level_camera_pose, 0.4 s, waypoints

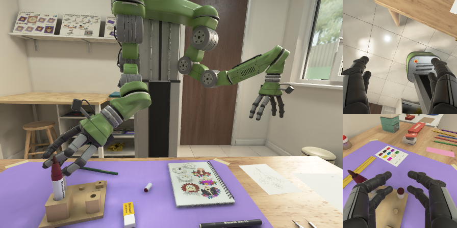R -266 211 364, -66 57 -49, -60 0 80, 33, tips 18 -24 146, 18 24 147, -18 24 146, -18 -24 147. L 437 169 751, 0 100 0, -92 0 -40, 126, tips 18 74 147, 18 -74 147, -18 -74 147, -18 74 147. Base. Camera 301, 1 23 97, 100 -3 0
R434553341434557451440500580033t500500500i500500500m500500500r500500500 L609542438500600500408500460126t500500500i500500500m500500500r500500500 B500500500

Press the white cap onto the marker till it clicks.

R433560341434557451440500580032
